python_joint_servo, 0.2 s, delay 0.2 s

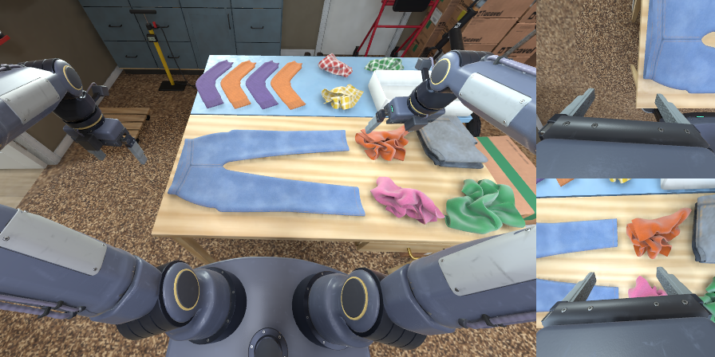R joints 11 9 5 94 -20 55 -6, 494 -327 1012, 35 1 -94, 7 -100 1, 110. L joints 15 8 -7 93 -19 73 -21, 390 414 982, 0 0 -100, -8 -100 0, 110. Torso joints 438. Base. Camera 41 2 1438, 54 2 -84, 3 -100 0
right.servo_j([0.187, 0.157, 0.083, 1.645, -0.350, 0.956, -0.102])
right.gripper.move(0.110)
left.servo_j([0.258, 0.138, -0.119, 1.621, -0.324, 1.270, -0.375])
left.gripper.move(0.110)
torso.move(0.438)
base.move(0.000, 0.000, 0.000)

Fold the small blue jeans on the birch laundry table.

right.servo_j([0.181, 0.273, 0.120, 1.511, -0.345, 1.065, -0.313])
right.gripper.move(0.090)
left.servo_j([0.234, 0.218, -0.074, 1.552, -0.330, 1.277, -0.544])
left.gripper.move(0.090)
